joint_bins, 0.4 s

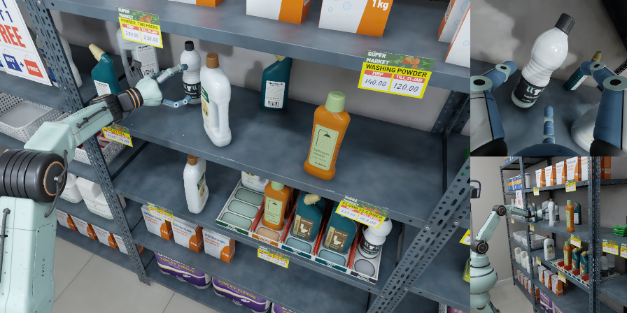R joints -18 28 76 70 -46 26, 766 62 497, 90 -43 0, -43 -90 0, 112, tips 0 -64 146, 55 32 146, -55 32 147. Torso joints 313. Base. Camera -40 -498 1071, 66 30 -69, 41 -91 0

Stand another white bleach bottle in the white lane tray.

137 150 88 142 141 107 201 128 128 128 128 128 128 128 128 128 128 128 128 128
